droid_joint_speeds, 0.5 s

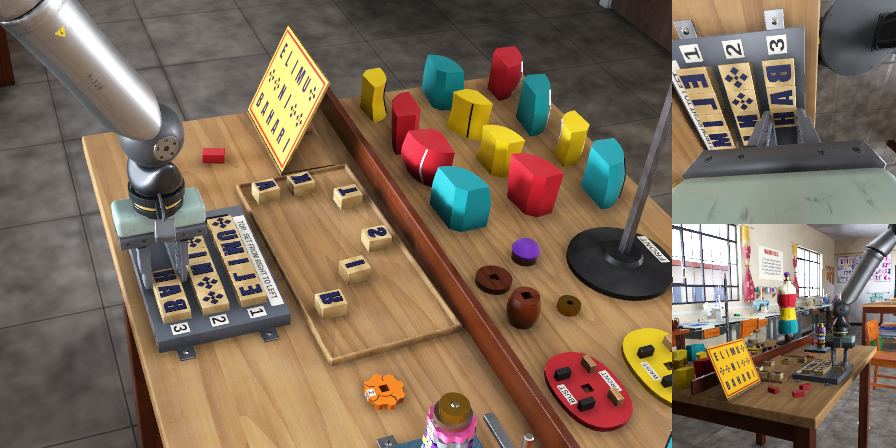R joints -24 23 -4 126 4 30 107, 417 140 818, 0 0 -100, -100 0 0, 35. Torso joints 447. Base. Camera 277 -789 1643, 30 73 -62, 94 -34 5

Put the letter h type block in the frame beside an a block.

[0.00, 0.00, 0.00, 0.00, 0.00, 0.01, 0.00, 0.55, 0.000, 0.000, 0.000, 0.000]
